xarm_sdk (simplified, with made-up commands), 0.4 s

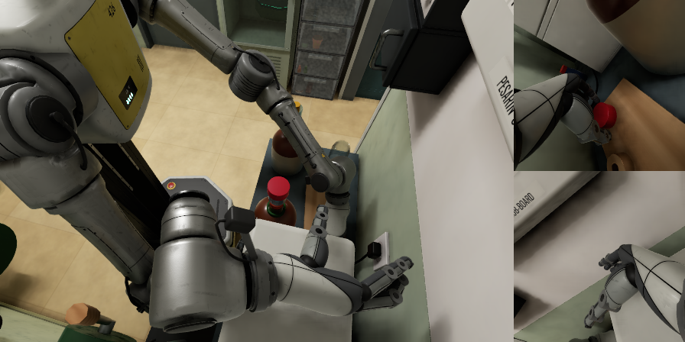R 555 -376 1128, 63 68 -37, 73 -69 -3, 104, tips 9 -10 133, 25 112 135, 7 113 135, -11 113 131. L 640 -243 701, 28 -9 -95, 29 96 0, 42, tips 12 -11 134, 16 -91 135, 6 -47 80, -11 -43 71. Base. Camera 417 -483 1474, -1 53 -85, 100 0 -2
right.set_servo_cartesian([555.0, -375.7, 1127.9, -175.5, -68.2, 42.5])
right.set_gripper_position(850)
right.move_thumb(8.8, -10.0, 133.1)
right.move_index(24.9, 112.2, 134.9)
right.move_middle(6.5, 112.7, 135.3)
right.move_ring(-11.4, 113.1, 131.4)
left.set_servo_cartesian([640.3, -243.4, 701.2, -179.7, 17.4, 162.9])
left.set_gripper_position(343)
left.move_thumb(12.0, -10.9, 134.3)
left.move_index(16.4, -90.6, 135.4)
left.move_middle(6.4, -47.3, 80.1)
left.move_ring(-10.7, -43.5, 70.9)
base.move(0.0, 0.0, 0.0)

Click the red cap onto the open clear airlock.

right.set_servo_cartesian([555.1, -375.6, 1127.9, -175.8, -68.2, 42.8])
left.set_servo_cartesian([640.4, -243.3, 701.3, -179.7, 17.4, 162.9])
left.set_gripper_position(298)
left.move_thumb(12.0, -12.9, 134.3)
left.move_index(16.4, -82.6, 135.4)
left.move_middle(6.2, -47.4, 79.5)
left.move_ring(-10.7, -43.5, 71.0)
base.move(-0.1, 0.0, 0.0)
